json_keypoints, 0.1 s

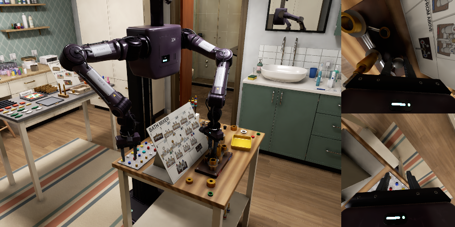R 203 -402 111, 0 0 -100, -51 -86 0, 47. L 442 -6 62, 0 0 -100, -94 34 0, 32. Base. Camera 1047 -1119 814, -58 71 -40, 78 63 -1
{"right": {"points": [203.6, -402.4, 230.6, 220.0, -373.0, 110.7, 186.2, -430.6, 110.5]}, "left": {"points": [442.4, -6.8, 181.8, 418.1, 2.6, 61.9, 466.6, -15.3, 61.8]}, "base": [0.0, 0.0, 0.000]}

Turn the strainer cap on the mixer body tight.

{"right": {"points": [191.2, -405.0, 228.1, 207.5, -375.6, 108.2, 173.6, -433.2, 108.1]}, "left": {"points": [442.6, -6.9, 182.0, 412.1, 4.9, 62.1, 472.7, -17.8, 61.9]}, "base": [0.0, -0.1, 0.000]}
